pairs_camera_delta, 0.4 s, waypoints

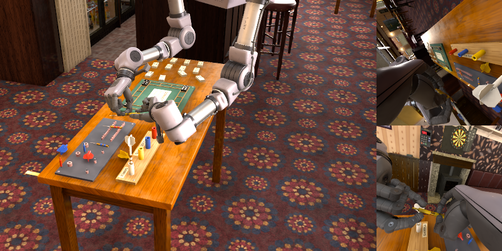R -224 -32 1477, 21 97 10, -64 21 -74, 0, tips 15 37 108, 21 54 110, 5 45 63, -12 43 56, -28 40 51. L -178 -37 1454, -86 3 51, -49 23 -84, 18, tips 15 -31 124, 22 -63 125, 5 -63 125, -11 -40 66, -27 -38 59. Base. Camera 940, 2 -85 -52

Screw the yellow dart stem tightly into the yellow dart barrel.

R: position x=+0 y=+0 z=+0 rotation rx=+0.0 ry=+0.0 rz=-0.1 thumb thumb_x=+2 thumb_y=+7 thumb_z=-4 index index_x=+0 index_y=-6 index_z=-4 middle middle_x=+0 middle_y=+0 middle_z=+1 ring ring_x=+0 ring_y=+0 ring_z=+0 little little_x=+0 little_y=+0 little_z=+0 | L: position x=+0 y=+0 z=+4 rotation rx=+42.9 ry=-2.5 rz=-19.8 grip=+1 thumb thumb_x=+0 thumb_y=+0 thumb_z=+0 index index_x=+0 index_y=+0 index_z=+0 middle middle_x=+0 middle_y=-1 middle_z=+0 ring ring_x=+0 ring_y=+0 ring_z=+0 little little_x=+0 little_y=+0 little_z=+0 | base forward=+0 left=+0 turn_left=+0.0
